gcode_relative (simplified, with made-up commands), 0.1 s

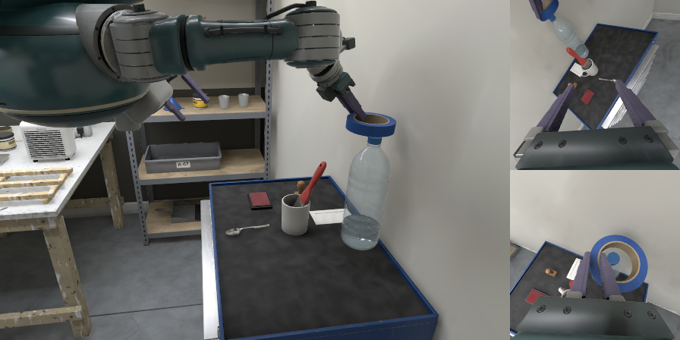R 508 -349 358, 63 -31 -72, -44 -90 0, 17. L 321 31 350, 19 -71 -68, -94 8 -34, 80. Camera -323 -647 600, 73 54 -42, 59 -80 1

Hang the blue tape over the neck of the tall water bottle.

T1 G91 G1 X3.0 Y-1.6 Z-0.7 A0.0 B-0.2 C0.7 S0.0
